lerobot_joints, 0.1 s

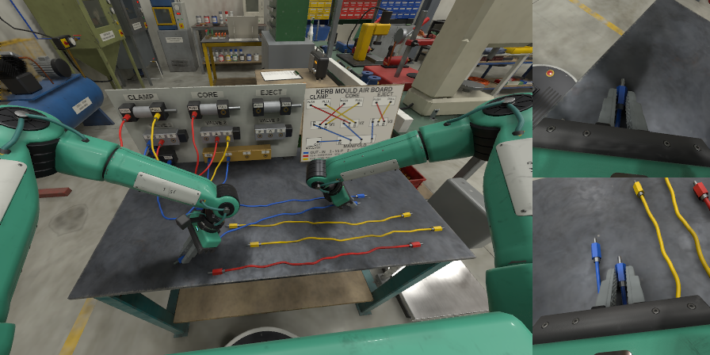R joints 102 36 -132 107 -105 97 -18, 535 -354 824, -2 -71 -70, -100 3 0, 15. L joints 99 21 -126 113 -75 97 24, 395 197 824, -33 62 -71, 88 47 0, 15. Torso joints 570. Base. Head -6 44. Camera 138 -9 1365, 71 -7 -70, -10 -100 0
{"right_j1.pos": 102.3, "right_j2.pos": 36.1, "right_j3.pos": -131.7, "right_j4.pos": 106.6, "right_j5.pos": -105.0, "right_j6.pos": 97.4, "right_j7.pos": -17.6, "right_grip.pos": 13, "left_j1.pos": 99.4, "left_j2.pos": 20.5, "left_j3.pos": -126.3, "left_j4.pos": 113.4, "left_j5.pos": -74.8, "left_j6.pos": 96.7, "left_j7.pos": 24.5, "left_grip.pos": 13, "t1.pos": 570.2, "forward.pos": 0.0, "left.pos": 0.0, "turn_left.pos": 0.0, "pan.pos": -5.7, "tilt.pos": 44.0}

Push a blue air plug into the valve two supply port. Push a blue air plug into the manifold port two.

{"right_j1.pos": 106.1, "right_j2.pos": 37.0, "right_j3.pos": -130.9, "right_j4.pos": 109.2, "right_j5.pos": -104.8, "right_j6.pos": 98.9, "right_j7.pos": -21.0, "right_grip.pos": 0, "left_j1.pos": 102.7, "left_j2.pos": 20.7, "left_j3.pos": -125.0, "left_j4.pos": 116.1, "left_j5.pos": -74.6, "left_j6.pos": 99.4, "left_j7.pos": 21.5, "left_grip.pos": 0, "t1.pos": 570.4, "forward.pos": 0.0, "left.pos": -0.1, "turn_left.pos": 0.0, "pan.pos": -5.7, "tilt.pos": 44.0}
